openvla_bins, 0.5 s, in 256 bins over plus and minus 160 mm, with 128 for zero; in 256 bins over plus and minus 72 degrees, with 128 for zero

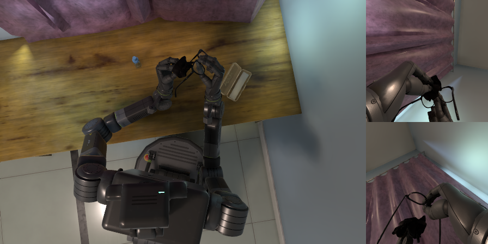R 56 -204 936, -68 -64 -36, 68 -36 -64, 0, tips 15 43 122, 22 56 124, 6 57 125, -10 43 56, -22 42 51. L -14 -195 965, 70 -17 -69, 55 74 38, 0, tips 12 -36 126, 24 -48 125, 6 -51 128, -10 -43 56, -22 -42 51. Base. Camera 1313, -1 -10 -100

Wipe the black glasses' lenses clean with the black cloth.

128 128 128 128 128 128 0 128 128 128 128 128 128 128 128 128 128 128 128 128 128 128 149 143 109 122 139 116 0 128 128 128 128 128 128 128 128 128 128 128 128 128 128 128 128 128 128
